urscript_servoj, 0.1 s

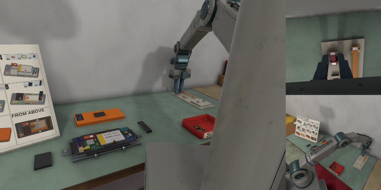R joints -2 61 5 59 -6 61 -21, 730 51 24, 0 -2 -100, 48 -88 1, 20. Torso joints 482. Base. Camera -197 232 325, 94 1 -34, 3 -100 5
servoj([-0.0384, 1.0627, 0.0887, 1.0299, -0.1062, 1.0585, -0.3691])
rq_move(209)
set_torso([0.482])
set_base([0.000, 0.000, 0.0000])

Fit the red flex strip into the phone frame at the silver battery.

servoj([-0.0386, 1.0637, 0.0886, 1.0286, -0.1063, 1.0592, -0.3690])
rq_move(239)
set_base([0.000, 0.000, -0.0003])
